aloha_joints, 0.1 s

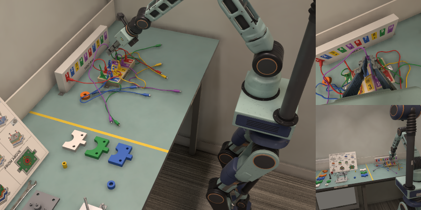R joints -3 34 -6 100 -15 5 23, 718 -44 1030, 65 -9 -75, -16 -99 -1, 10. Torso joints 406. Base. Camera 27 1138 1928, 27 -69 -68, -93 -36 0
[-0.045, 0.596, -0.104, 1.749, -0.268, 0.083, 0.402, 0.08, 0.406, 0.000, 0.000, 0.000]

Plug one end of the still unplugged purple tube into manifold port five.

[-0.154, 0.637, -0.230, 1.809, -0.260, -0.029, 0.447, 0.00, 0.406, 0.000, 0.000, 0.000]
